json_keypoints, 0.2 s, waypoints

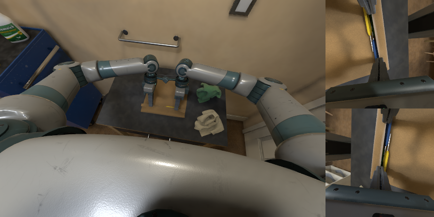R 434 -26 798, -37 1 -93, 93 -2 -37, 2. L 435 134 798, -36 1 -93, -93 2 36, 2. Base. Camera 115 10 1471, 41 6 -91, 15 -99 0
{"right": {"points": [478.1, -27.2, 910.0, 423.8, -25.9, 802.4, 444.2, -26.4, 794.4]}, "left": {"points": [478.7, 132.9, 909.4, 425.0, 134.2, 801.6, 445.4, 133.8, 793.6]}, "base": [0.0, 0.0, 0.000]}

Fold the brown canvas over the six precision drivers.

{"right": {"points": [498.3, -28.1, 905.0, 430.8, -26.0, 805.1, 450.5, -26.5, 794.3]}, "left": {"points": [498.2, 133.0, 904.3, 430.7, 134.0, 804.5, 450.9, 133.6, 793.4]}, "base": [0.1, 0.0, 0.000]}
